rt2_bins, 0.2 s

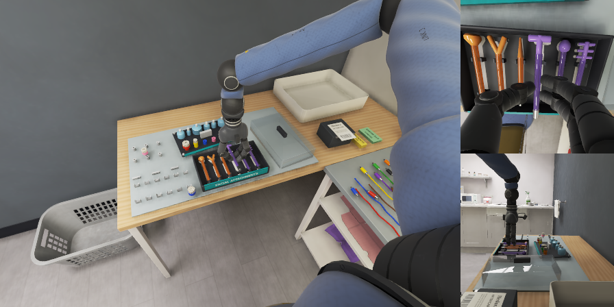R 695 -285 79, 0 -3 -100, -6 -100 3, 7, tips 0 -15 176, 15 14 178, -15 14 178. Camera 130 -39 754, 63 -26 -73, -38 -93 0

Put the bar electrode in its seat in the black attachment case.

0 128 122 124 128 128 128 255 128 128 128 128 128 128 128 128 128
